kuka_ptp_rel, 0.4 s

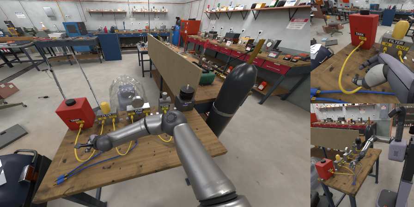R joints 98 1 66 89 43 32 -43, 475 271 92, -13 70 -70, 99 10 -9, 14, tips 13 21 105, 13 58 106, 5 37 62, -9 34 55. Torso joints 771. Base. Camera 134 -19 615, 75 -17 -64, -22 -98 0

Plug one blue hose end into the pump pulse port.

PTP_REL {A1 0.68, A2 -10.86, A3 -6.20, A4 -12.28, A5 7.99, A6 -17.72, A7 -9.73}
GRIP(13.6)
SET_torso({t1 0.9})
